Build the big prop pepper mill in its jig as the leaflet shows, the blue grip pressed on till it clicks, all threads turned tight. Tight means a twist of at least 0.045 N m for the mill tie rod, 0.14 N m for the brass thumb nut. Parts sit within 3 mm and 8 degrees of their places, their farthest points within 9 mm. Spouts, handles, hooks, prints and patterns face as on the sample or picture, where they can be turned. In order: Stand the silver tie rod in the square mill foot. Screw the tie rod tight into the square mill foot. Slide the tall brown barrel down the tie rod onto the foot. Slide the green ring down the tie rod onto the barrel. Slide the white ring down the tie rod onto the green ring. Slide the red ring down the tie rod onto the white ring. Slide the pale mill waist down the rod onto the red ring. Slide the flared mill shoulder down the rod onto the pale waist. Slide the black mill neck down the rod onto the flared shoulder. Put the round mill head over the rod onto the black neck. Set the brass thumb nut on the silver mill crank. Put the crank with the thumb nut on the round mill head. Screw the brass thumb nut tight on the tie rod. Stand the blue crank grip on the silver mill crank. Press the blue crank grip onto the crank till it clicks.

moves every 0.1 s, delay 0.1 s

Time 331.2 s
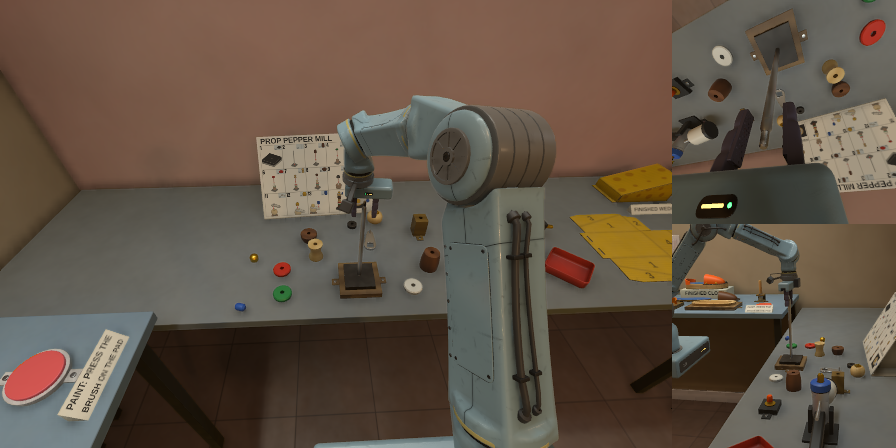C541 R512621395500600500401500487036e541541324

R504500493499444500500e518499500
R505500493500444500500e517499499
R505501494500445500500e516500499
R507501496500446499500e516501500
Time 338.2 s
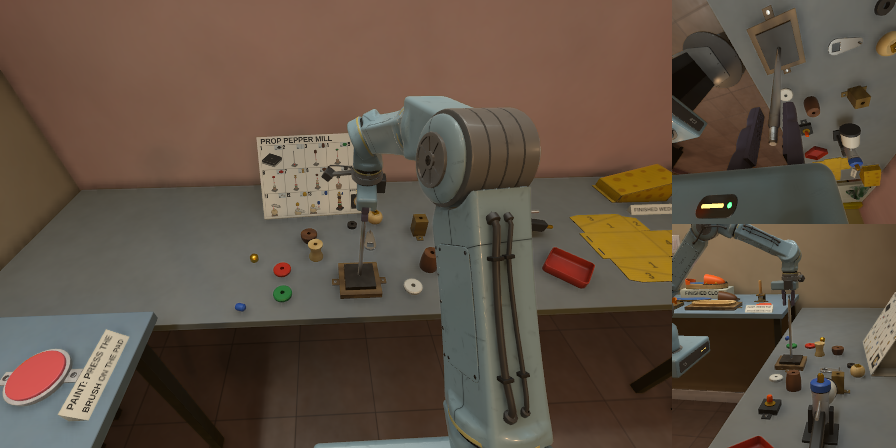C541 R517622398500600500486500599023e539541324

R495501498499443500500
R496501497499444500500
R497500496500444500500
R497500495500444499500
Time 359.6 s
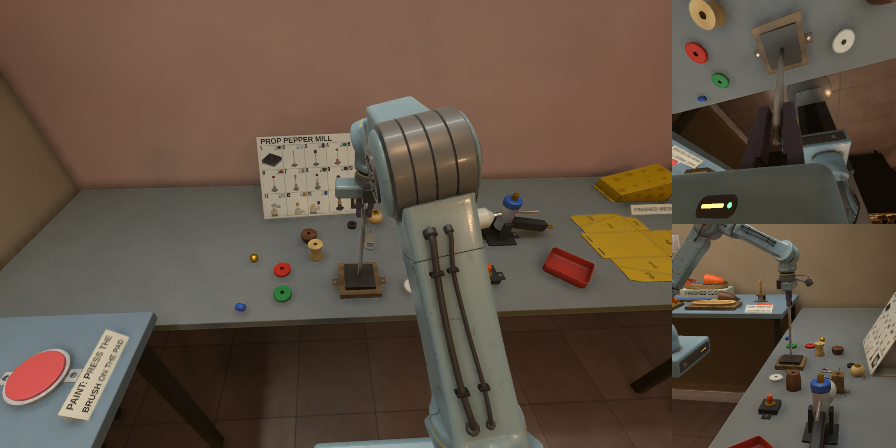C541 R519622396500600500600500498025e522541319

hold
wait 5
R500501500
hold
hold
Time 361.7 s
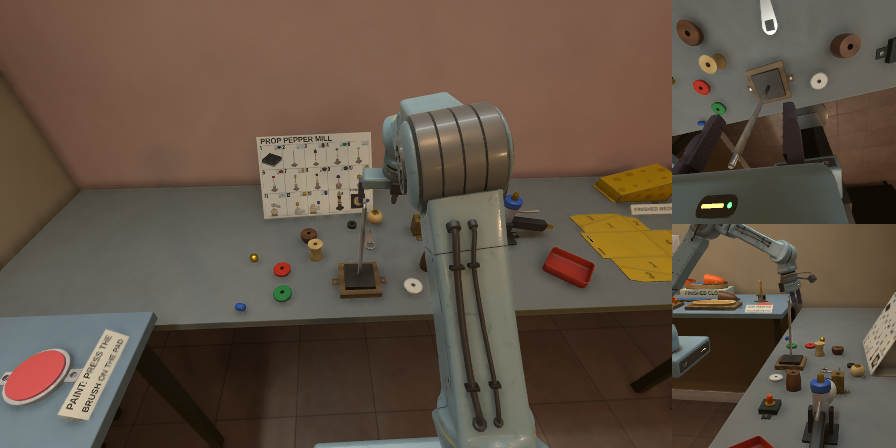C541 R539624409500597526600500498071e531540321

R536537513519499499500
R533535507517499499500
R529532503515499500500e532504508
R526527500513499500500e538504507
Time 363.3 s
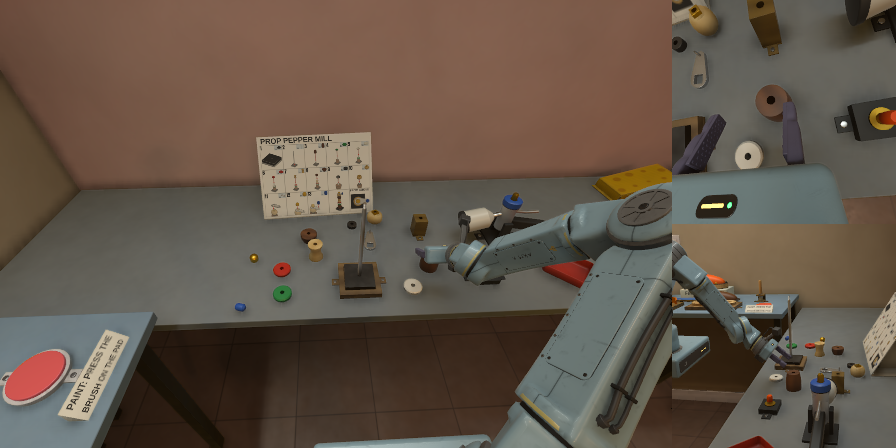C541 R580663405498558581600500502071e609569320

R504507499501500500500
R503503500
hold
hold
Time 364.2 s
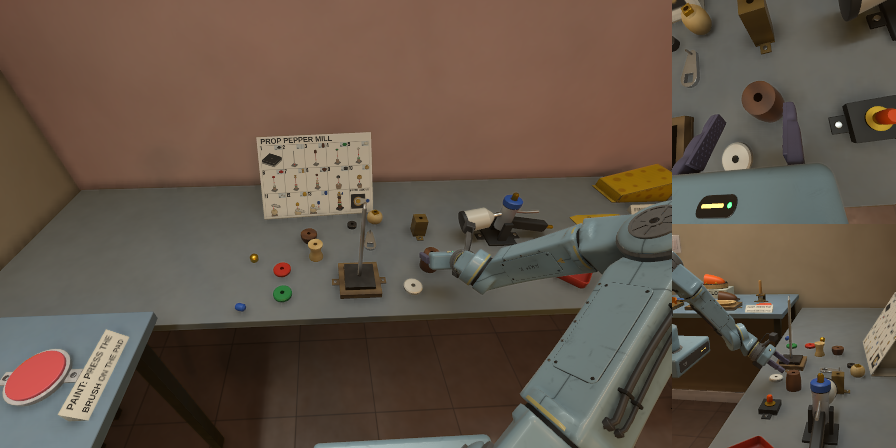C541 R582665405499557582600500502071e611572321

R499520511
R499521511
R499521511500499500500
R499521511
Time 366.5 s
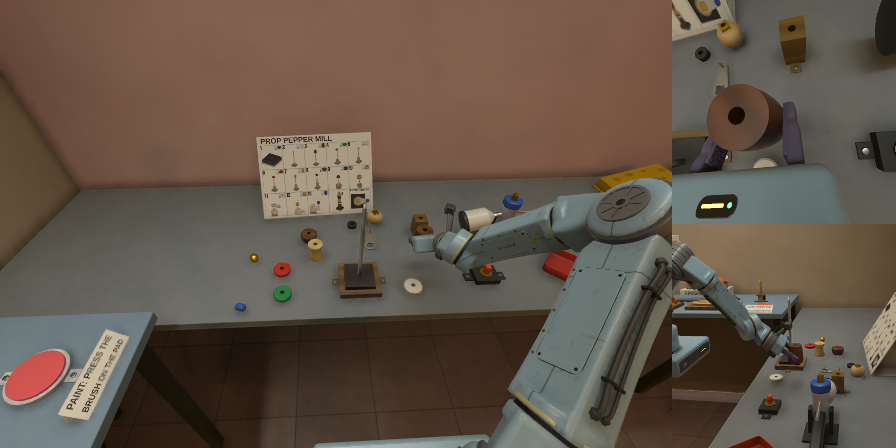C541 R567653414491558581599500512054e598561324

R470455500500494501500
R468455500500494501500
R468456500500495500500
R467456499500495500500
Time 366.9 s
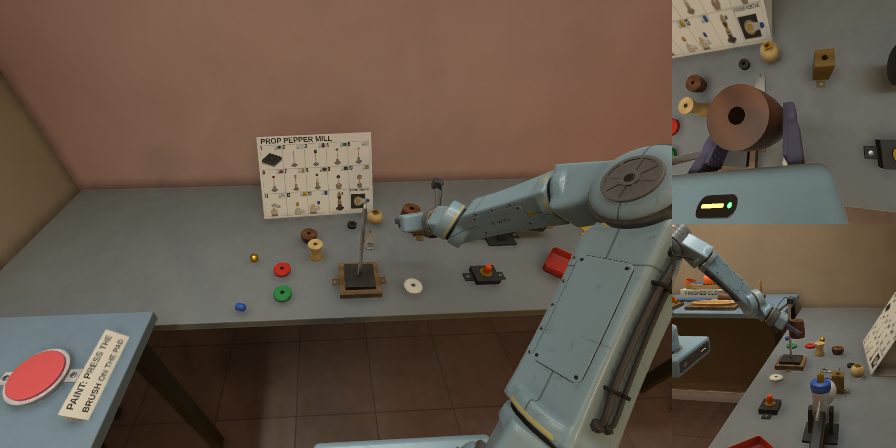C541 R553634415483558580598500521054e586547318

R466457498500494500500
R465459498500494500500
R462461498500494500500
R460465496501494500500
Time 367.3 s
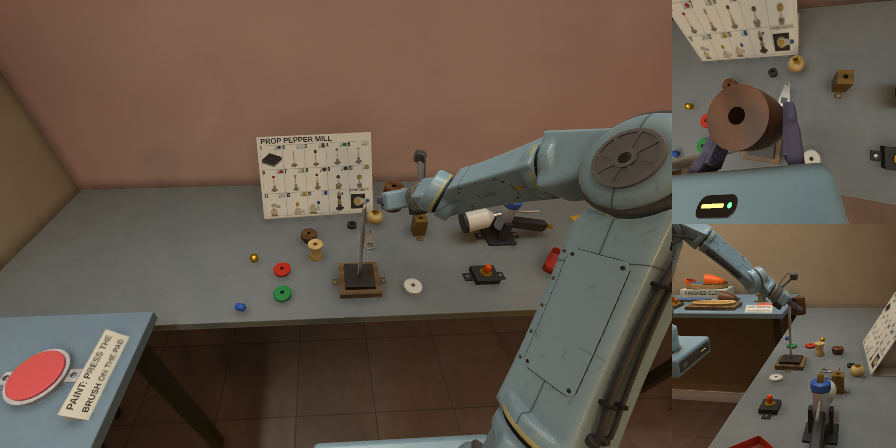C541 R538616414476558578596500529054e572537311

R461471495501495500500
R464478494500496500500
R474487493500497500500
R487494493
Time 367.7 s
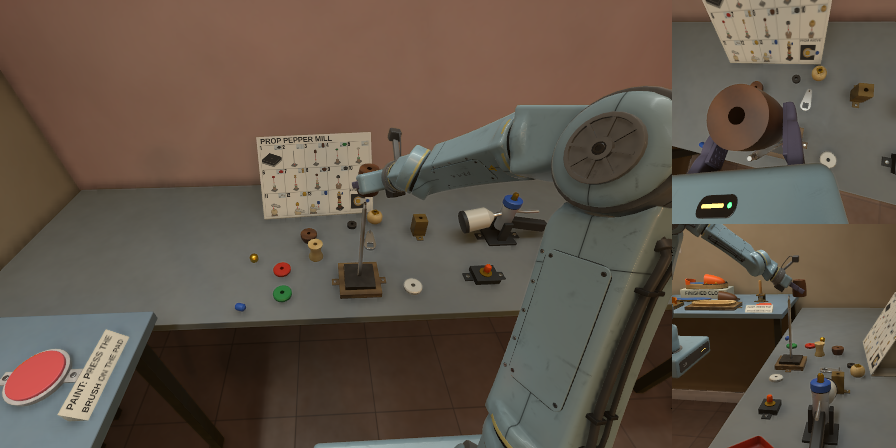C541 R522604411471558576593500536054e561531306

R497499495
R499500498
hold
hold
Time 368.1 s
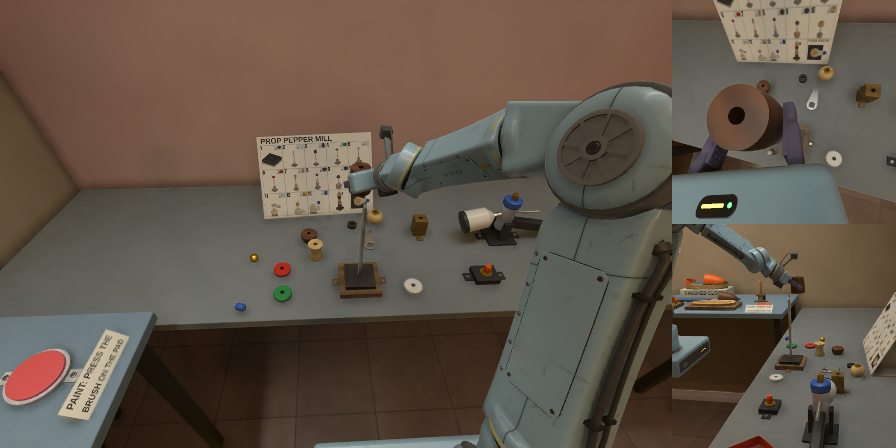C541 R520604410470558576593500536054e561531305

hold
R504498489
R507497478
R507500478
R505507486
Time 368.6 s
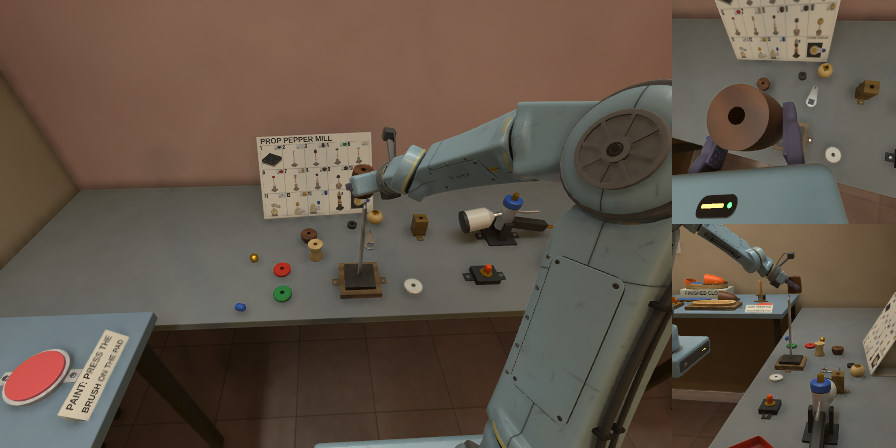C541 R522603404470557576593500536054e564529301

R502510494
R501510497
R500513500
R500517501e505506511
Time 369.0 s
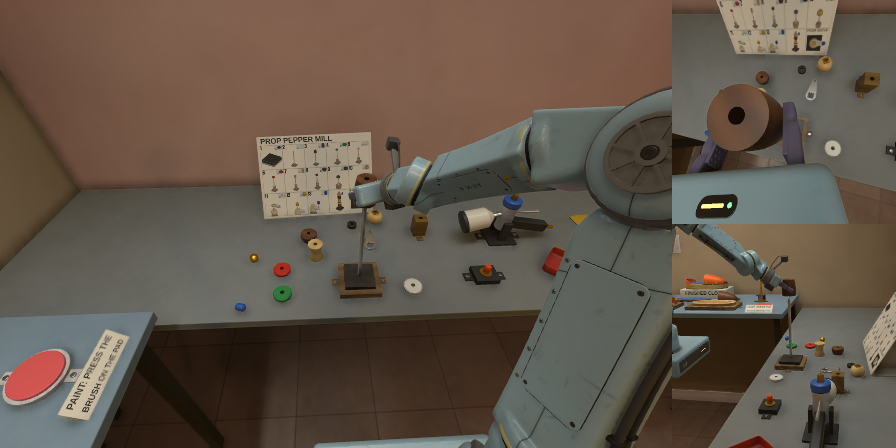C541 R523607401470557576593500536054e567531302

R500523500e507509516
R499531500e512514522
R500540500e516521529
R500547500e517527534
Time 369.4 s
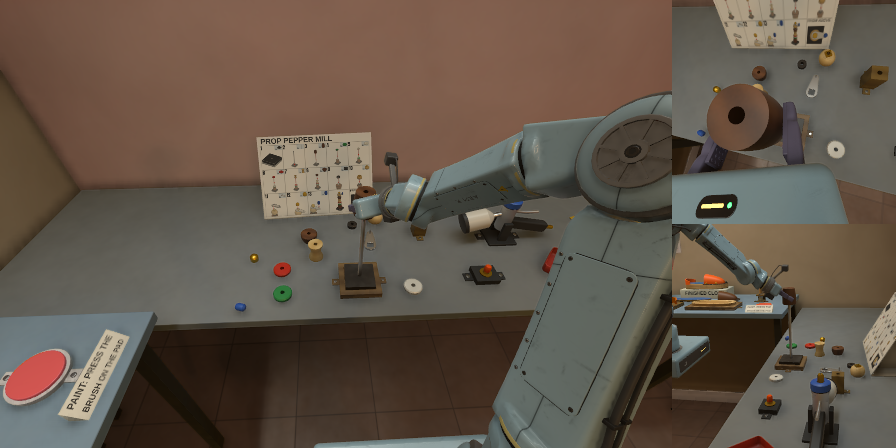C541 R523618401470557576593500536054e572537311

R499550500
R499550500
R499549500
R499550500
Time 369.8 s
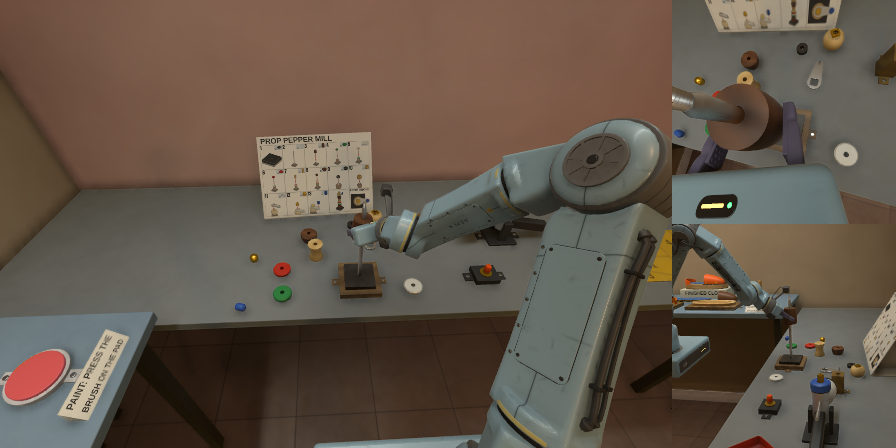C541 R523640401470557577593500536054e579551327

R499550500
R499550500
R499547500500499500500e507542527
R499543499
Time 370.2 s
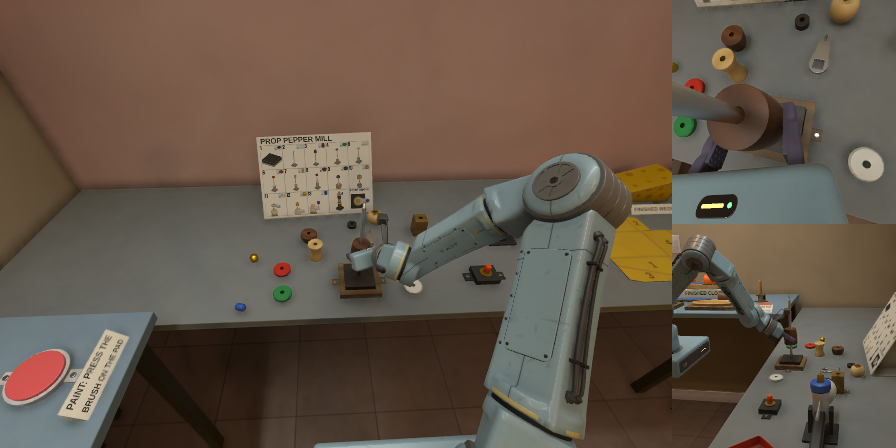C541 R522661401470557577593500536054e584570340

R499532499
R499520500499500500514
R499509500
hold
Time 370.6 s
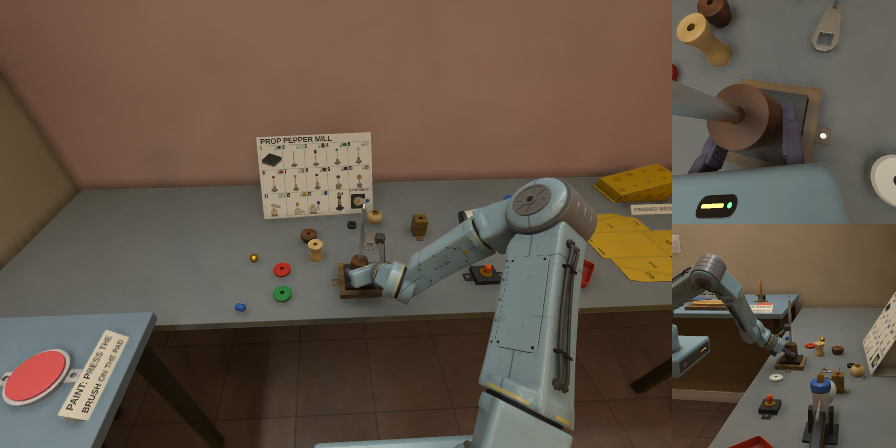C541 R522673401470557576593500537059e585580345

hold
hold
hold
R504499489
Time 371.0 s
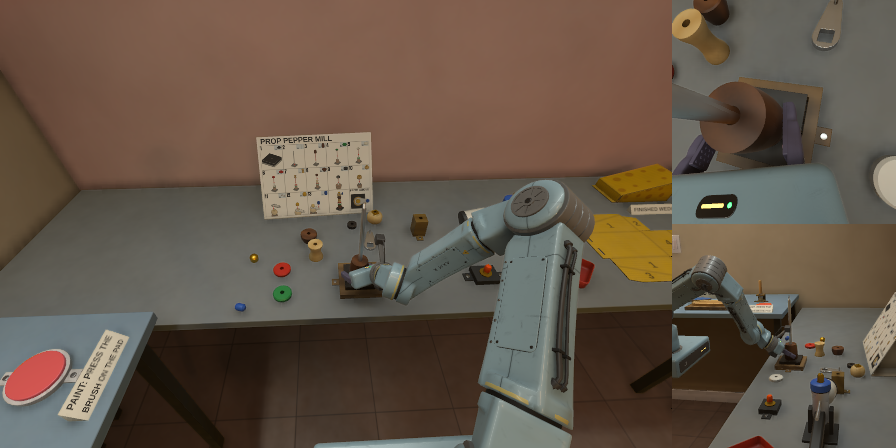C541 R522674401470557576593500537068e585580345

R510499479500500500504
R512499473
R510498472
R500492474
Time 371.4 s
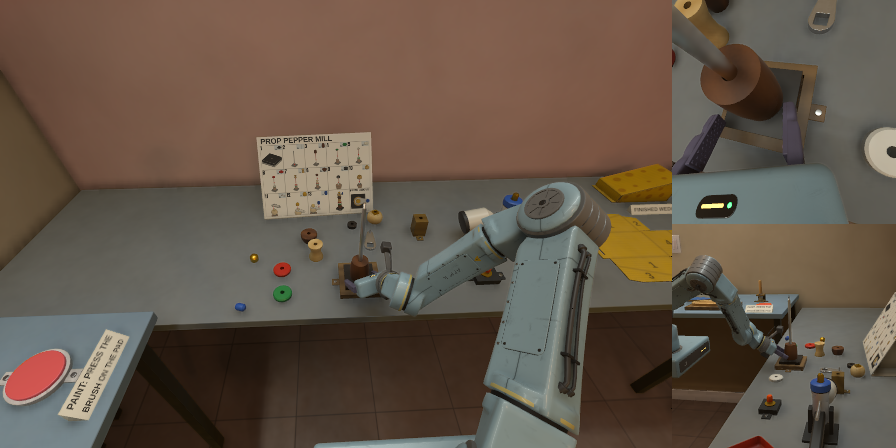C541 R526673390470557576593500537072e591579342

R489487477499500499500
R477488481
R468492484
R459499490e461500518
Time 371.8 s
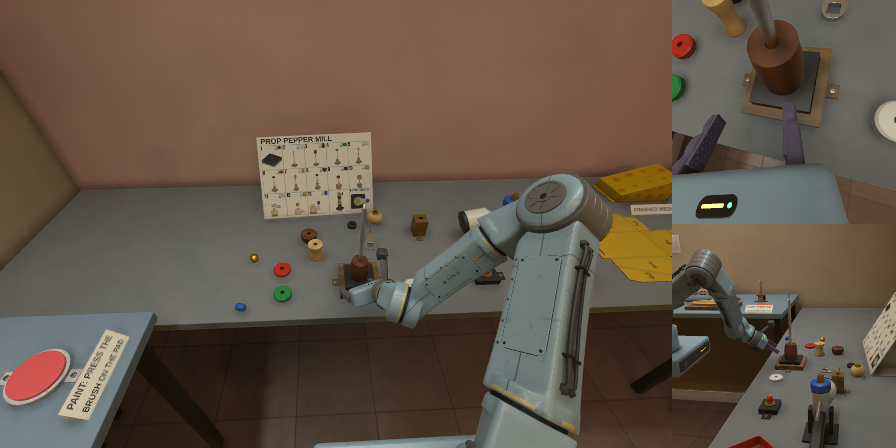C541 R518669382470558576593500537072e584575343

R452504495500499500500
R448508498
R450509500
R449508501
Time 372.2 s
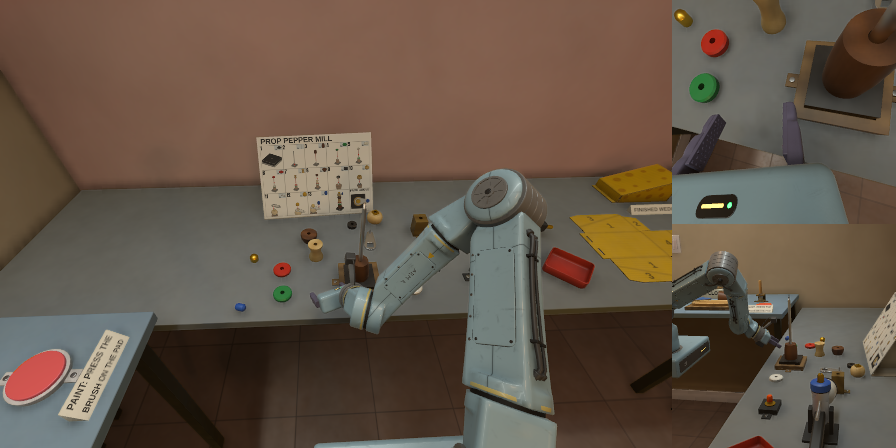C541 R497672381470559575593500537072e564579352

R449507500
R452504500501499500500
R457501500502499501500
R469501501
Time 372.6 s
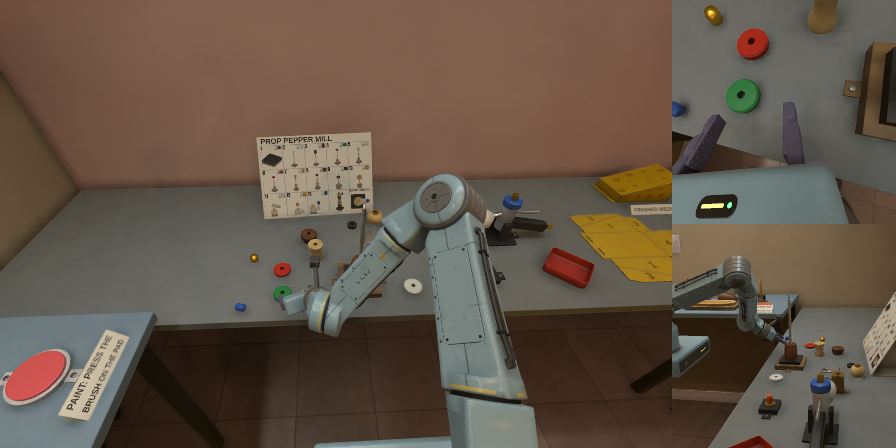C541 R476674381469558576593500538072e546584356

R482502502
R493502501
hold
hold
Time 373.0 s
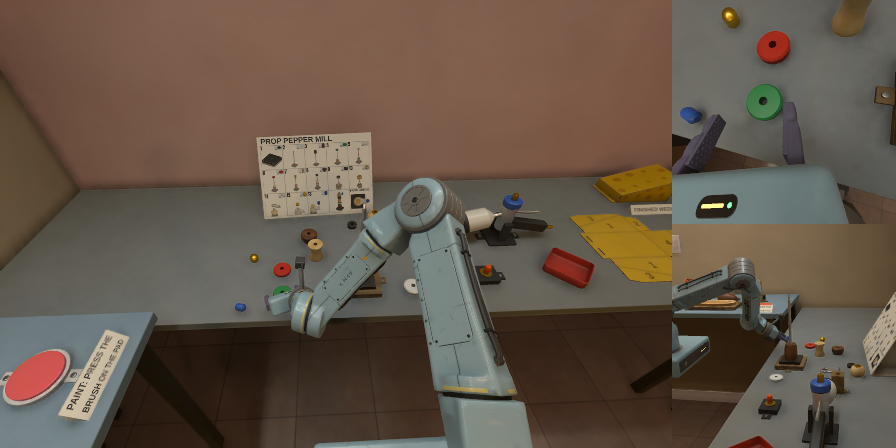C541 R471675381469557576592500538072e541586357

hold
hold
R498505505
R496511509
R494516512
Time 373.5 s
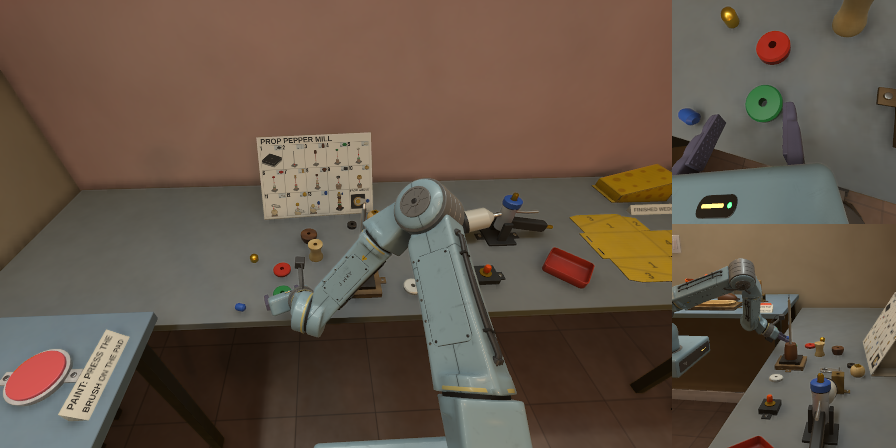C541 R470677383469557576592500538072e541588357

R494516512
R494514510
R494511507500500500460
R495506503500500500460
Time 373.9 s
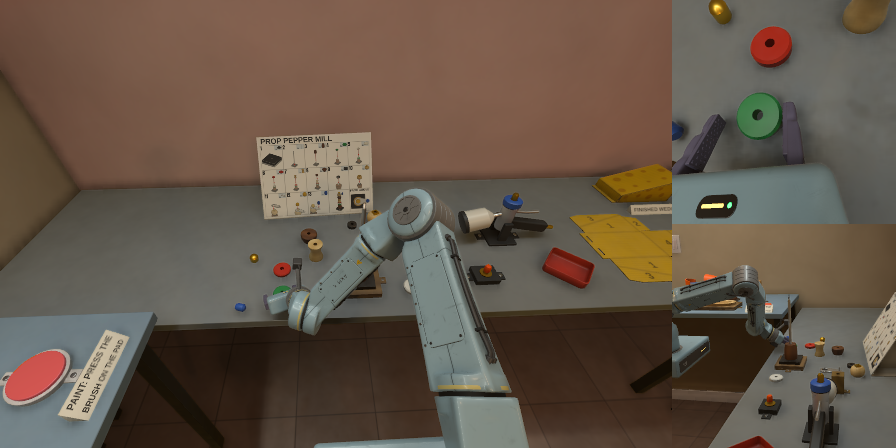C541 R468683387469557576593500538071e539594359

R497502500500500500460
R500500500500500500460
R500500500500500500460
R500500500500500500490
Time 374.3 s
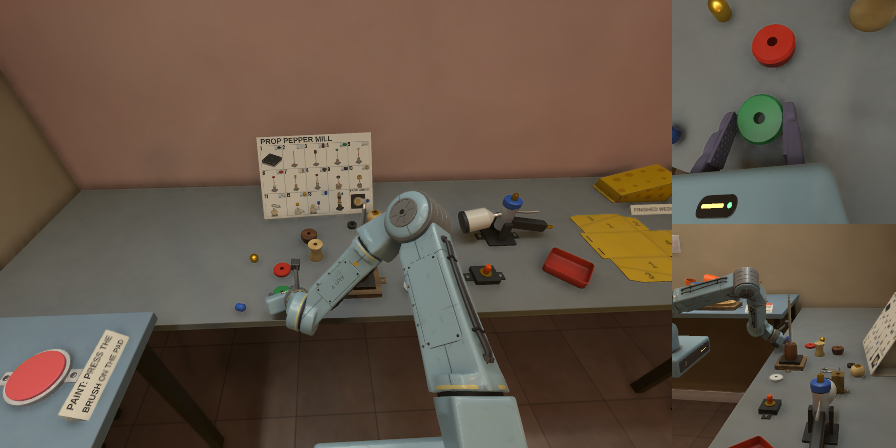C541 R467683387469557576593500538052e538595359

R500500500500500500490
R500500500500500500490
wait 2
R502486500
R505470501
R511458501500501500500
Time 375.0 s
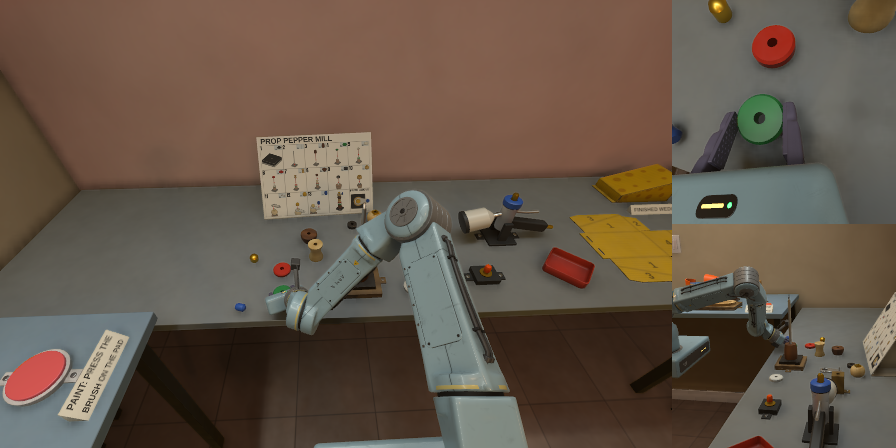C541 R468679387469557576593500538052e540589357

R516453502500502500500
R521452504500502500500
R523451504500502500500
R525453504499502500500e524456471
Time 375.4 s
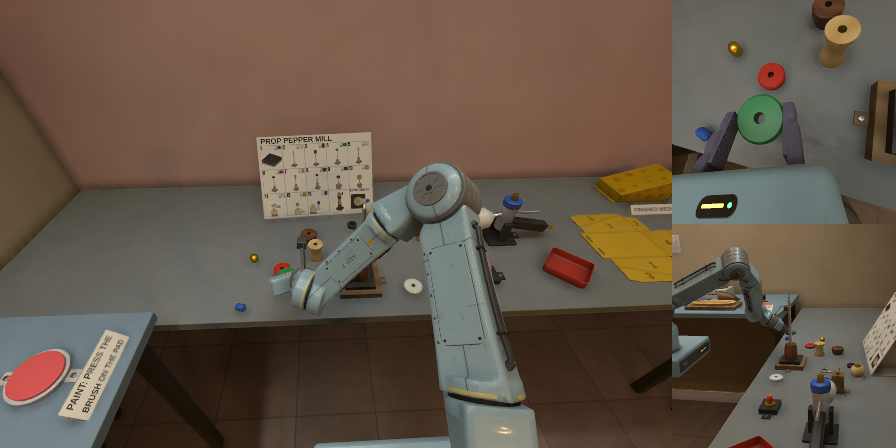C541 R475659389470557577593500536052e548569348

R526453504499502500500e524458468
R527454505500503500500e522459465
R527453505e519460461
R527454504500502500500e517462458
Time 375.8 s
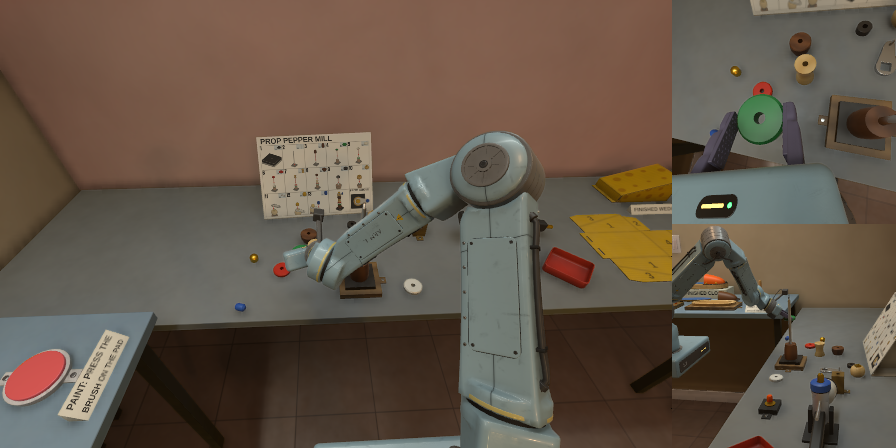C541 R486639391473558577594500533052e558550333

R528454505500502500500e514464456
R529455506500502500500e510466454
R530455506500502500500e506469453
R531457506500502500500e502473454
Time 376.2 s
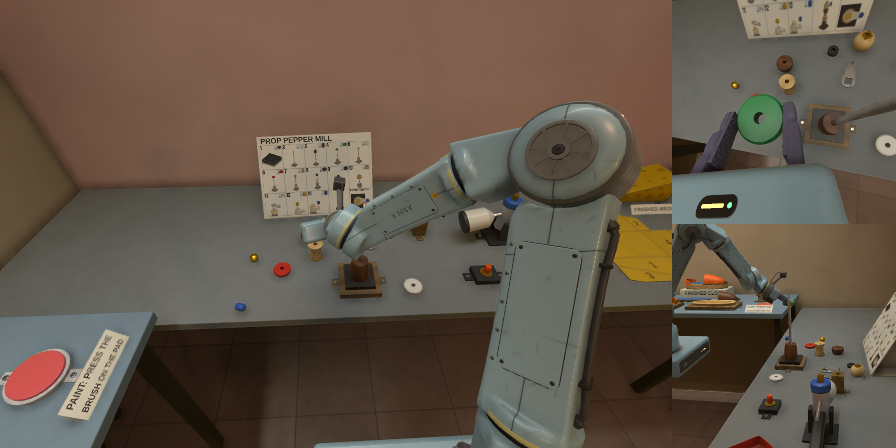C541 R499619393475558578595500531052e563536313

R529461506500502500500e498477458
R523473505
R516486504500501500500
R509495503
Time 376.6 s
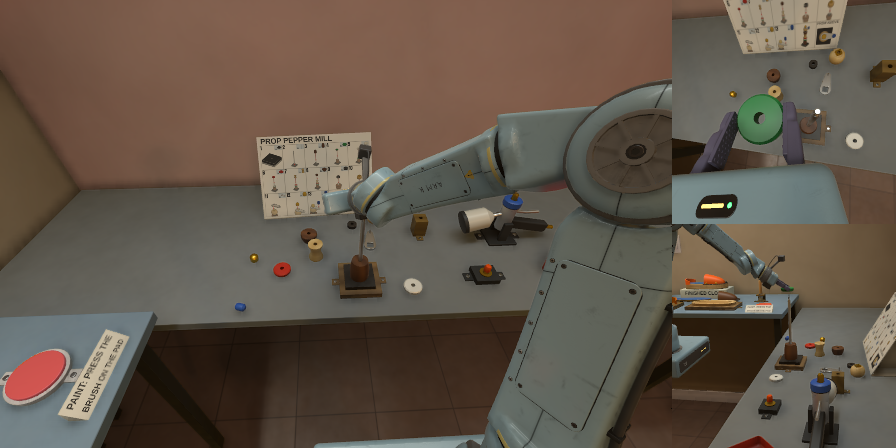C541 R510605395477558578596500529052e562529300

hold
hold
hold
hold
R512501504
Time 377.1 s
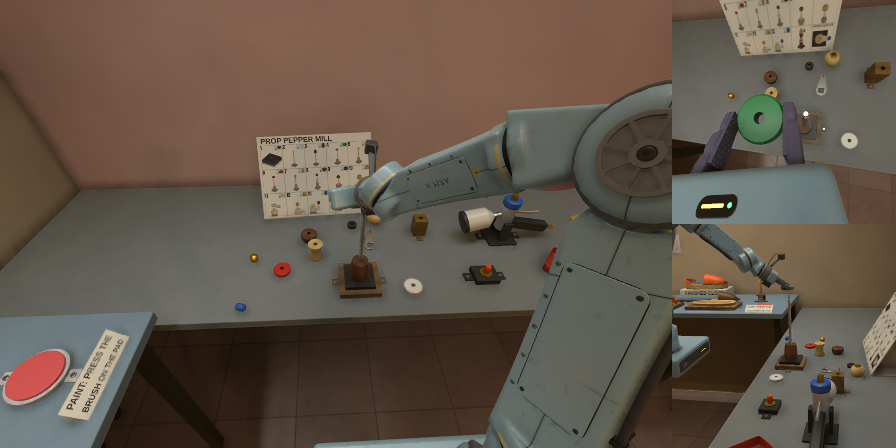C541 R511604395477558578596500528052e562529300

R523501508
R528503510
R524505508
R514509505
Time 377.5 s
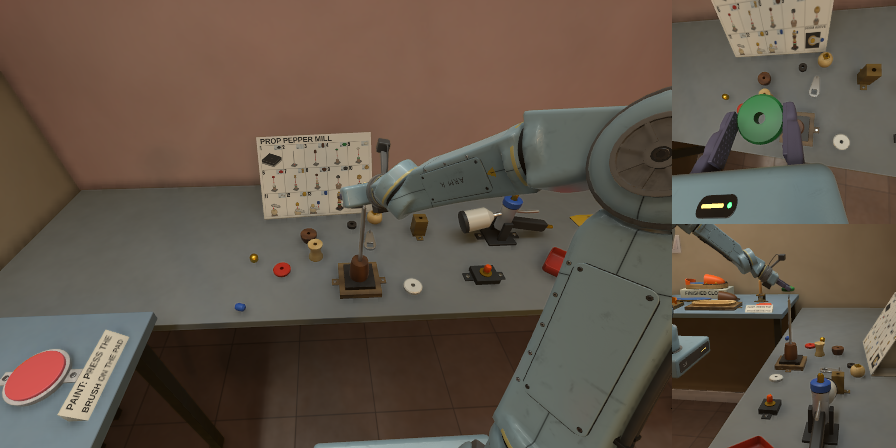C541 R521605399477557579596500528052e568530301

R505511502
R500513501
R500513500
R500516500
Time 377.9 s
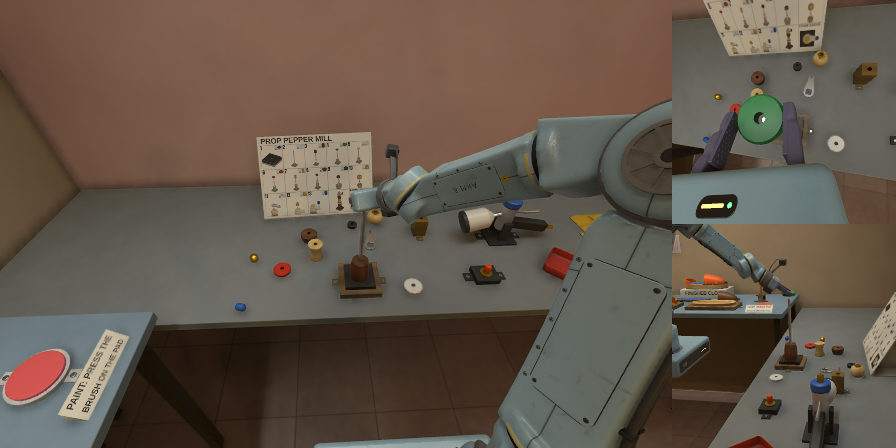C541 R523610400477557579596500528052e573534305

R500521500
R500532500
R500542500
R500549500
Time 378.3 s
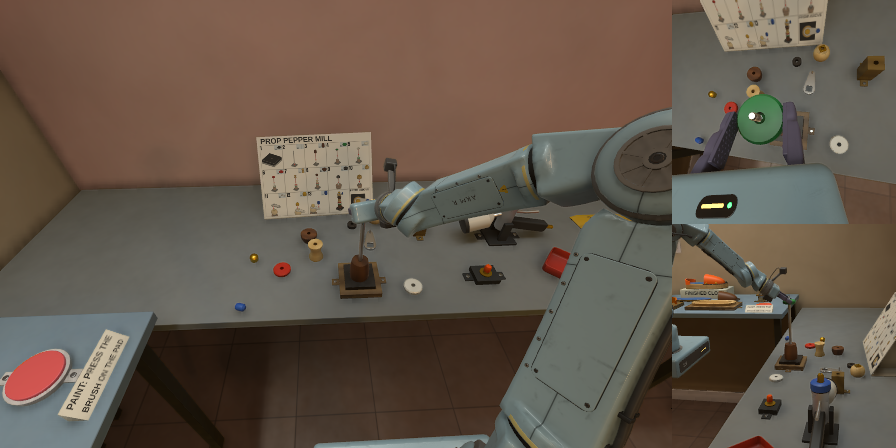C541 R523621400477557579596500528052e581543316

R500549500
R500548500
R500549500
R499546499
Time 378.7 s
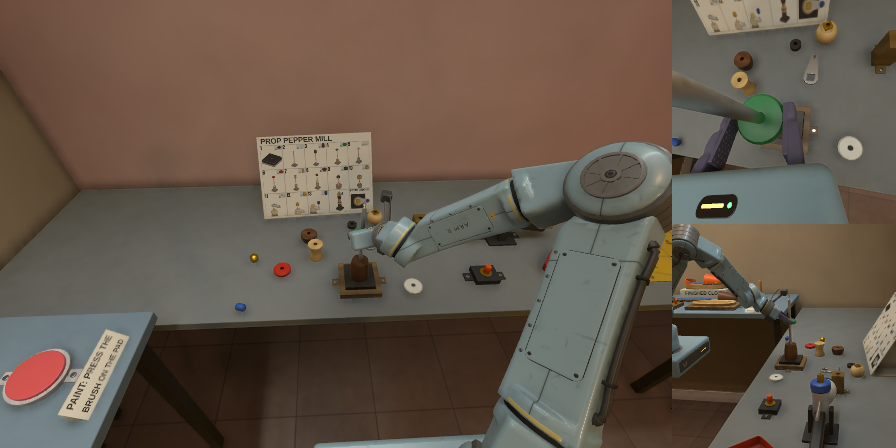C541 R523642400477557579596500528052e588561331

R499542499
R500531500
R500519500500499500514
R500508499
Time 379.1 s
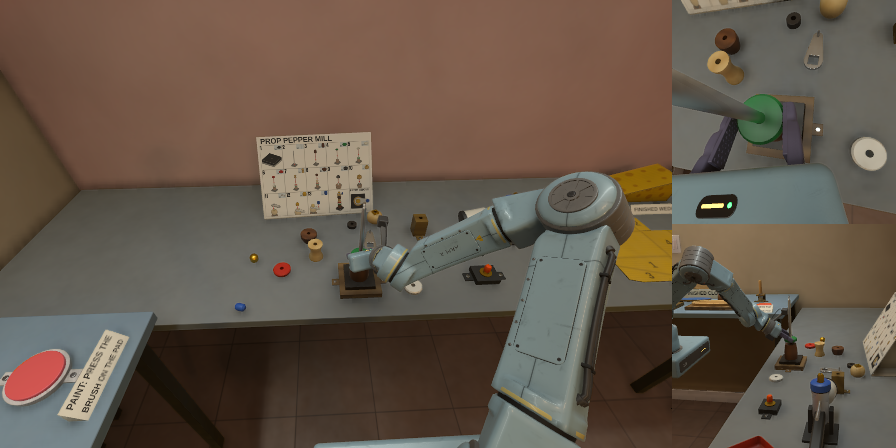C541 R523658399477557579596500528052e591574339

hold
R499500500
hold
hold
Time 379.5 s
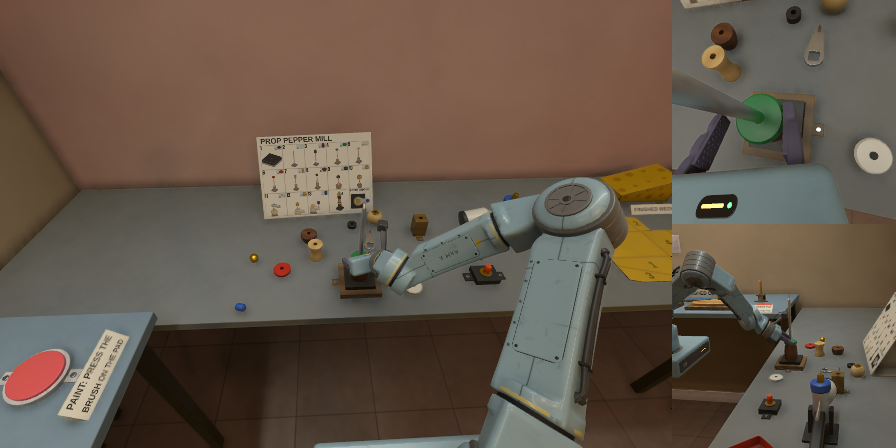C541 R523659399477557579596500528066e591575339

hold
R504500490e507500496
R509500479499500500506e511500492
R511500472
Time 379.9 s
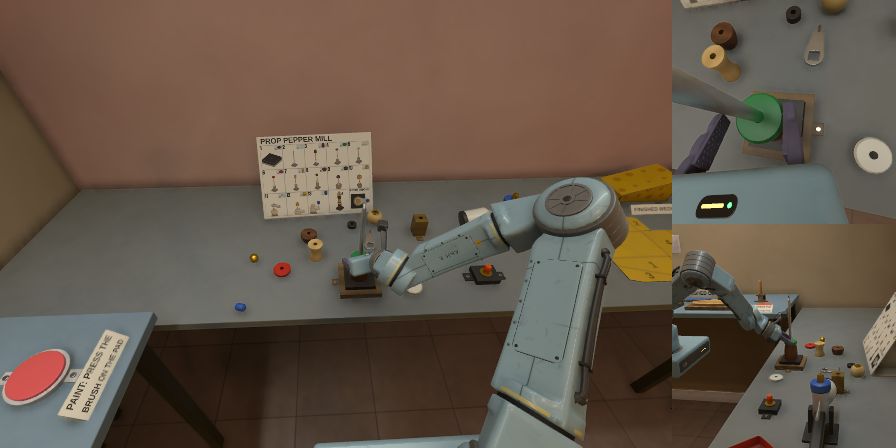C541 R524659397477557579596500528066e594575337

R514502471
R523505476500502500500
R533509483500504500500
R541512488500505500500
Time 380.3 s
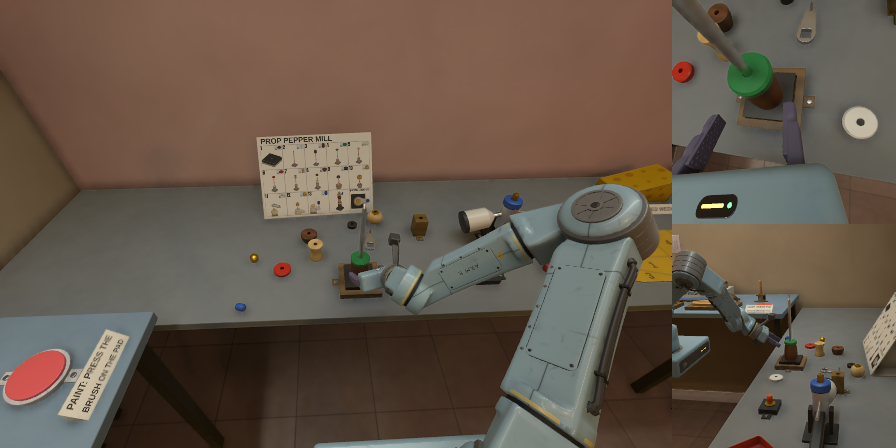C541 R532660386478557579596500526072e603576332

R547515491500506500500
R550516494500506500500
R549517496500506500500
R544517499500506500500
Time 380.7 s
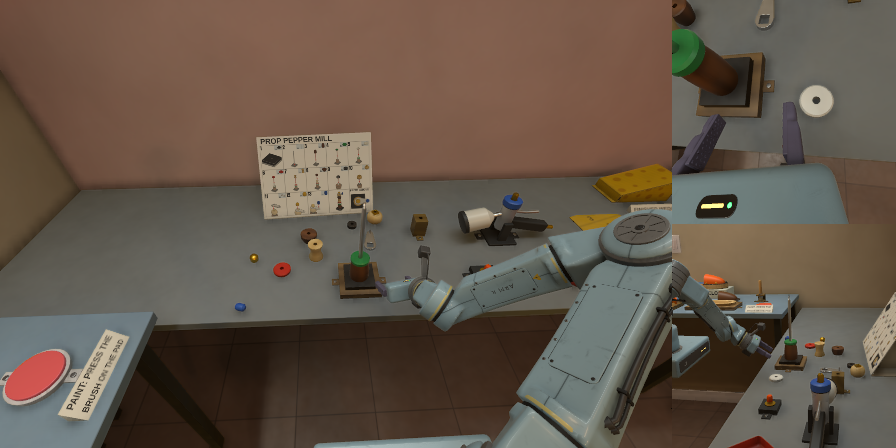C541 R552667382485557581598500518072e617582321

R536517502500505499500
R522514504
R511511505500501500500
R503506504
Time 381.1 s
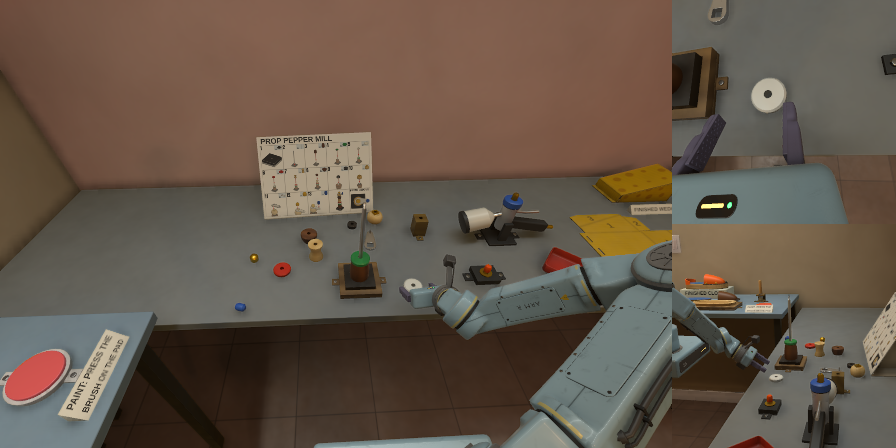C541 R565673383490557581599500513072e623587317

hold
hold
hold
hold
R499505506
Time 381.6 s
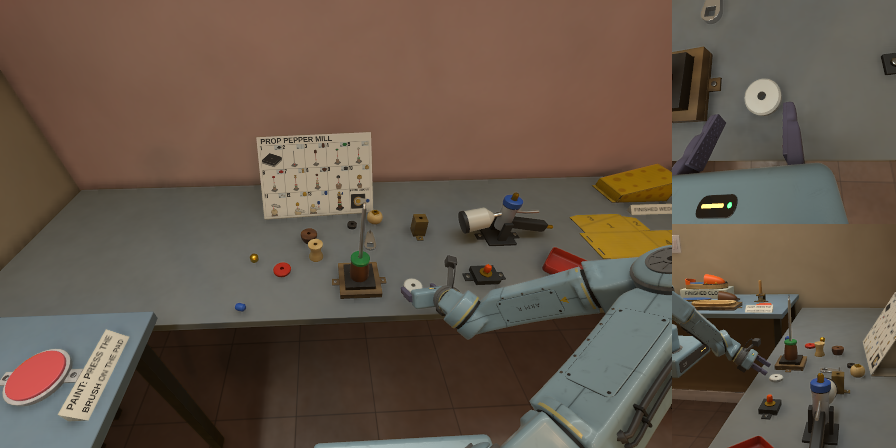C541 R566674384490557581599500512072e623588317

R498510512
R497514515
R497514516
R496512514
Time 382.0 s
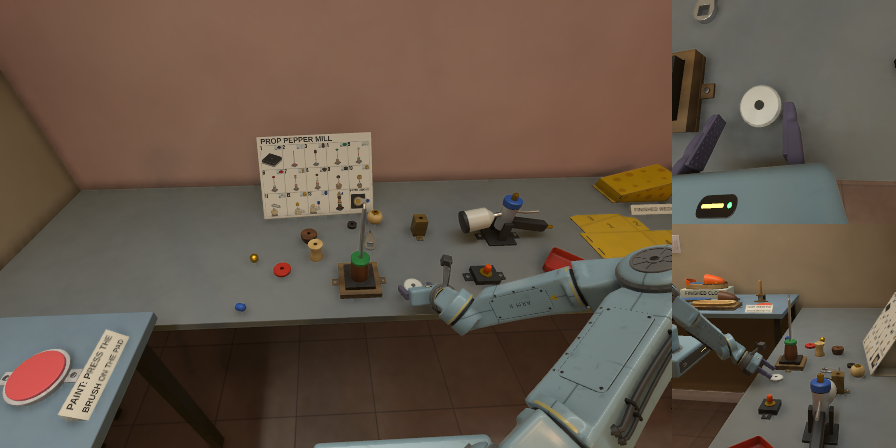C541 R565680390490557581599500512072e622593322

R495509510500500500460
R496505505500500500460
R498502502500500500460
R500500500500500500460
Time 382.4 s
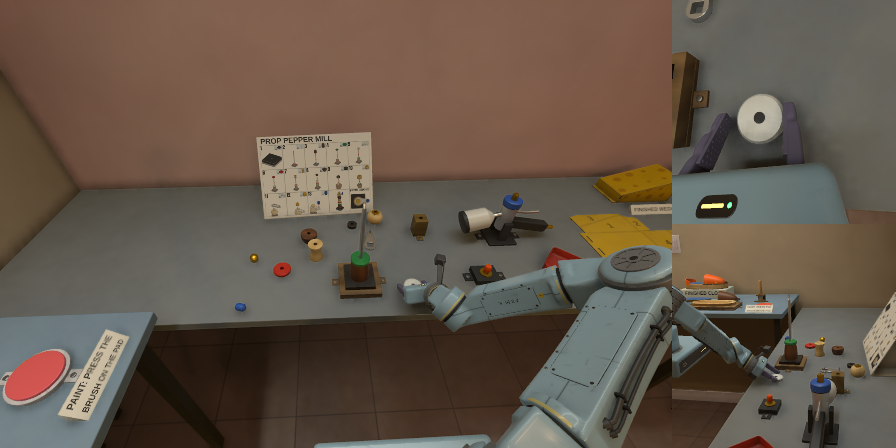C541 R563682393490557581599500512052e621596324

R500500500500500500460
R500500500500500500490
R500500500500500500490
R500500500500500500490
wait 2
R499485500
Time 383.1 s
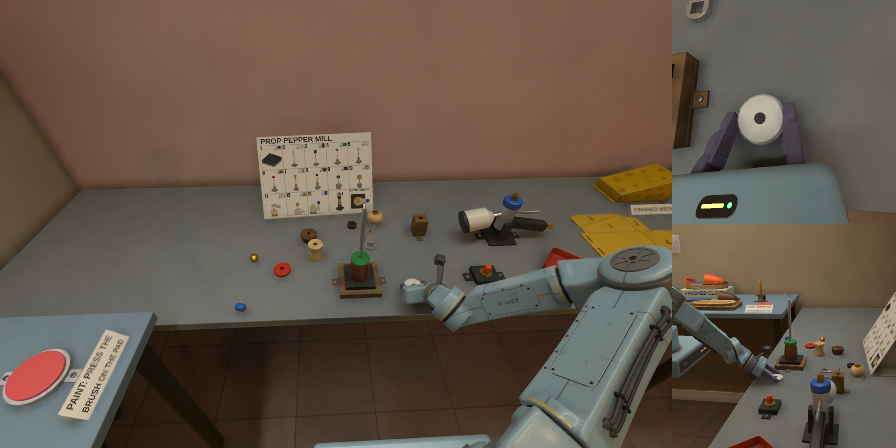C541 R563682392490557581599500512052e621596325

R497468501500498500500
R492455503500496500500
R487450504500494500500
R482448505500493500500
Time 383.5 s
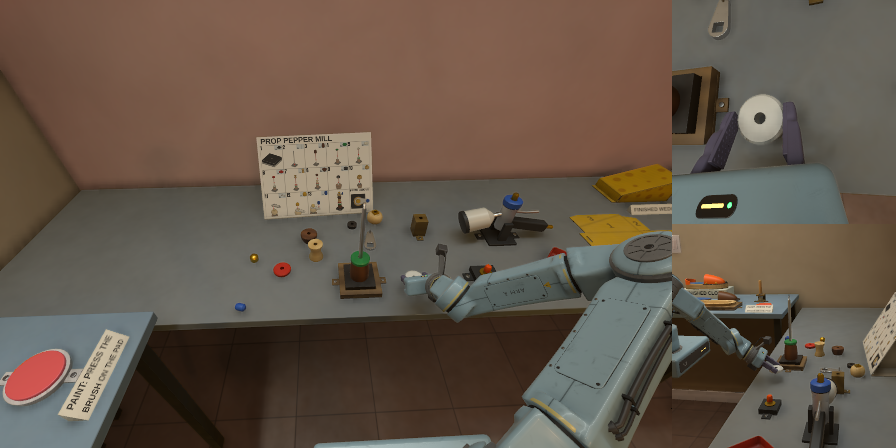C541 R561668393487557581599500516052e616578320

R480448505500493500500
R479448505500493500500
R479448504500493500500
R480447503500493500500
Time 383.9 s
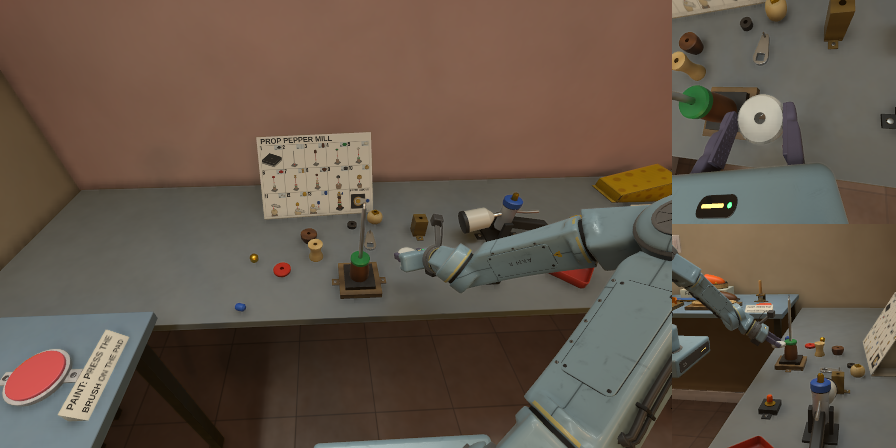C541 R552645395478557579596500527052e605557313

R481448502500493500500
R481448501500493500500
R482448502500493501500
R482450502500493501500
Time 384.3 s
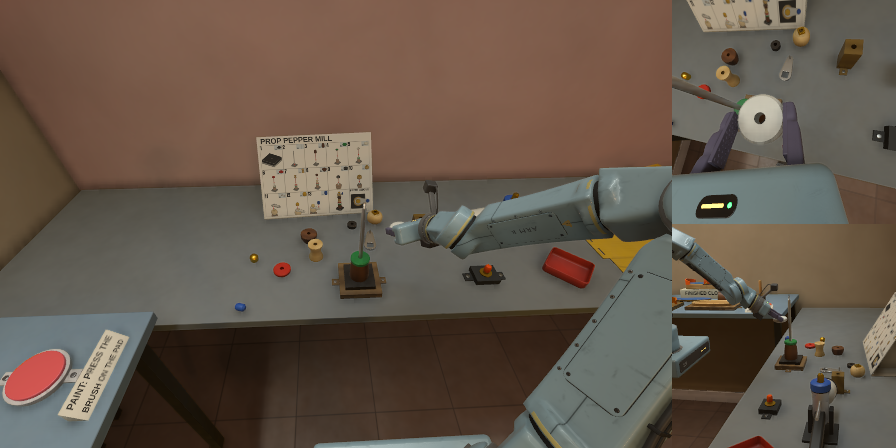C541 R544623396470558576593500537052e593541302

R483454502500493500500
R486468502
R489483502500498500500
R494493502
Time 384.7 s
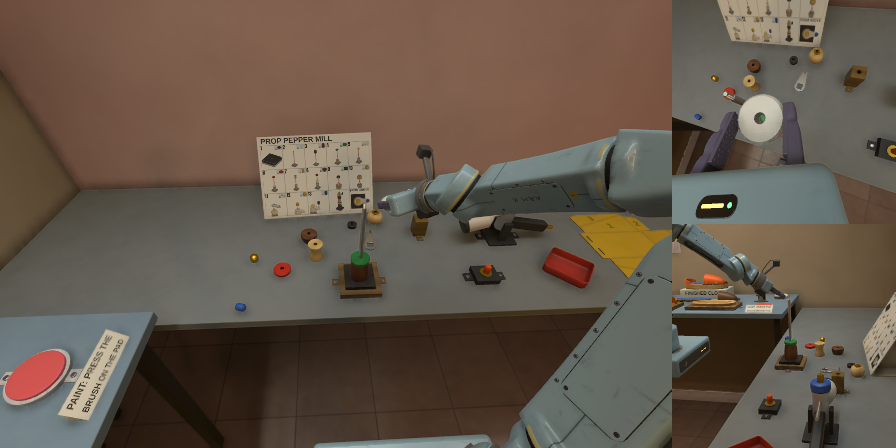C541 R537606397464558573590500544052e583533296

hold
hold
hold
hold
R488500502
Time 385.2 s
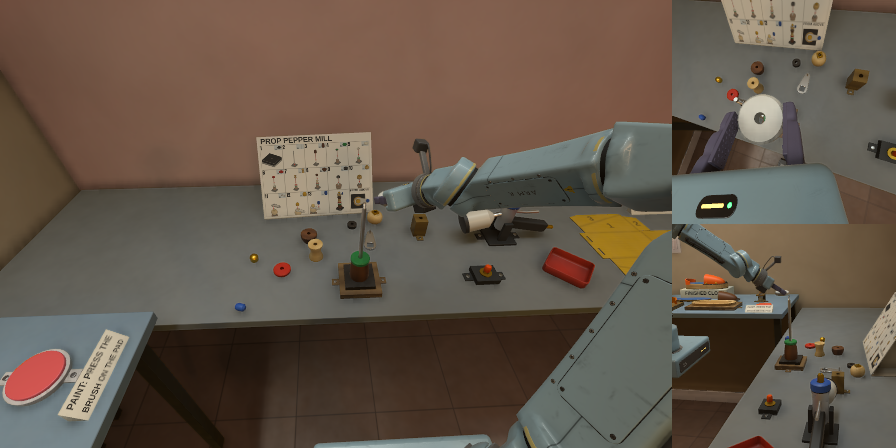C541 R536605397463558573589500545052e583533295

R476499505
R469499508
R472501507
R481506504
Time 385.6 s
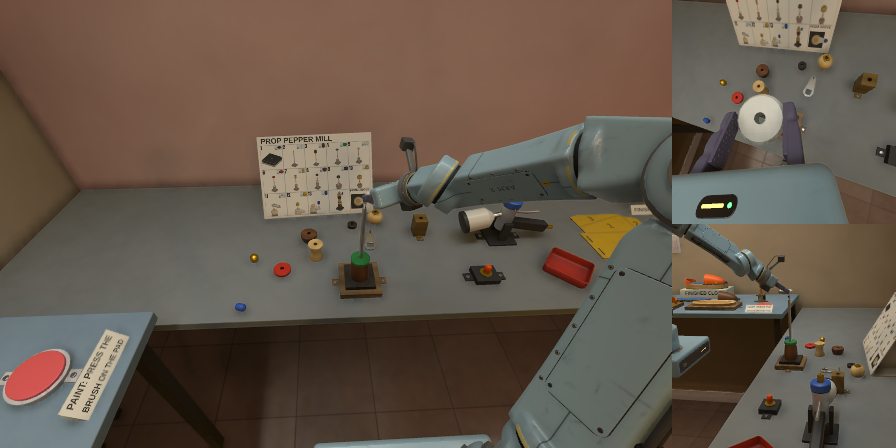C541 R526605400464558573589500545052e574532300

R490510502
R498511501
R499511500
R500513500
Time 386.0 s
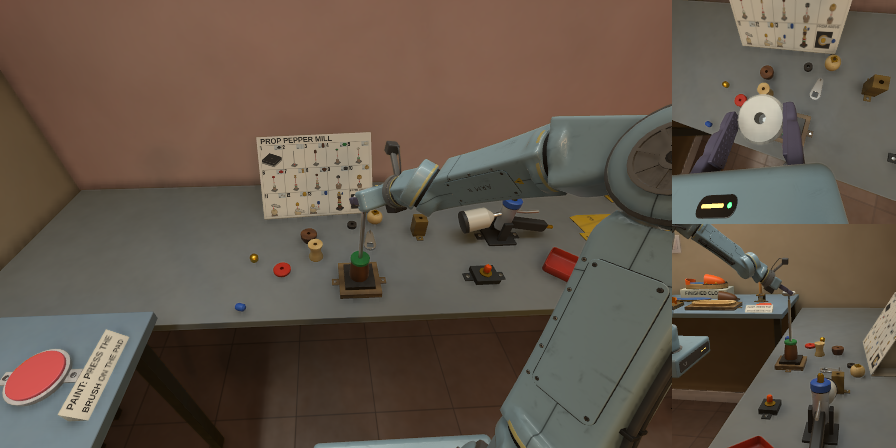C541 R522609400464558573590500545052e575534304

R500518500e508509512
R501528500e512515519
R500537500e517523526
R500544500e520529531
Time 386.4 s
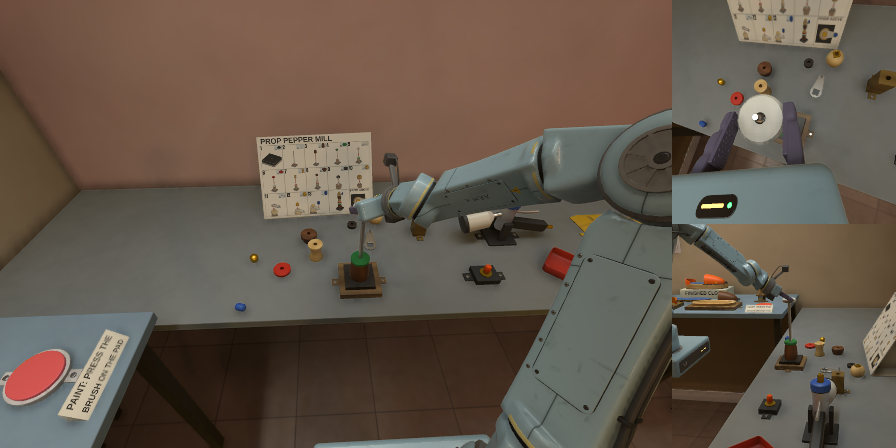C541 R522619400464558573590500545052e580541312

R500548500e519534533
R500548500e518536533
R500547499e516538531
R500546499e515539529
